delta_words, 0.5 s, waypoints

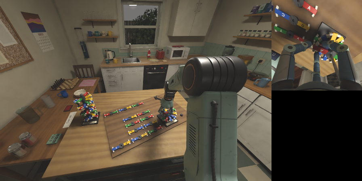R 229 560 495, 1 100 0, 91 -1 41, 34, tips 0 -25 146, 22 12 146, -22 12 146. Base. Head -25 35. Camera 1573, 0 57 82, 100 0 0

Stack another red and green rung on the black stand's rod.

R left 30 up 30 near 10 ccw 1 open 1t500500500i500500500m499500500 B500500500 E501500
